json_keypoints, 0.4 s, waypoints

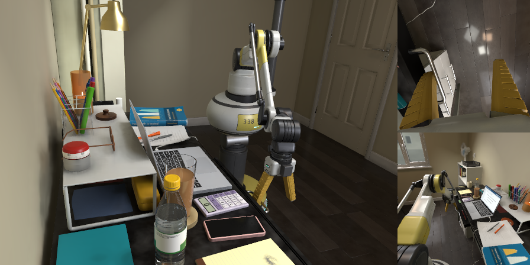R 721 -212 1, 0 -1 -100, 0 100 -1, 111. Camera 1458 -774 590, -87 33 -37, 33 94 5
{"arm": {"points": [720.5, -211.0, 120.6, 720.3, -277.5, 1.1, 720.8, -146.5, 0.0]}}

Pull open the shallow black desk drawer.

{"arm": {"points": [721.2, -111.0, 120.8, 721.1, -176.5, 0.9, 721.3, -45.5, 0.8]}}
